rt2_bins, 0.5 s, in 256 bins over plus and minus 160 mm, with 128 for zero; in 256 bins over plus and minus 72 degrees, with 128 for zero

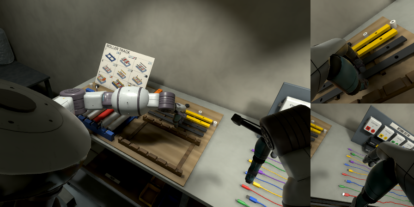R 635 -256 320, 0 0 -100, 100 0 0, 119, tips 21 -14 152, 30 130 154, 6 130 155. L 848 207 39, 7 2 -100, -97 -23 -7, 17, tips 21 -40 153, 29 -77 154, 6 -78 154. Base. Camera 128 -288 795, 59 55 -59, 72 -70 6

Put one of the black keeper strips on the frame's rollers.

0 128 128 128 128 128 128 0 128 128 128 128 128 128 128 128 128 119 186 166 127 128 129 251 128 128 128 128 128 128 128 128 128 128 128 128
